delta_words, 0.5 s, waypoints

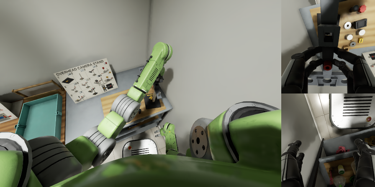R 222 1019 146, 0 100 0, -99 0 -13, 126, tips 18 -74 147, 18 74 147, -18 74 147, -18 -74 147. L 97 527 431, -2 99 14, -99 1 -16, 21, tips 18 18 145, 18 -19 145, -18 -19 145, -18 18 146. Base. Head -7 59. Camera 1666, 0 86 52, 100 0 0

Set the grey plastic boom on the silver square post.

R right 0t500500500i500500500m500500500r500500500 L right 1 down 4 tipaway 0 close 15t501467481i500547468m501546469r501455469 B500500500
